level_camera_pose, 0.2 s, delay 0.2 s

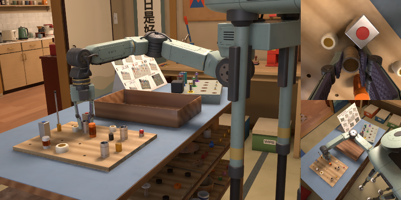R -257 391 1201, 0 100 0, 96 0 28, 25. Base. Camera 439, -1 25 97, 100 4 0
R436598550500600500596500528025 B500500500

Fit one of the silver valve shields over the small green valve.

R436595550500600500596500528000
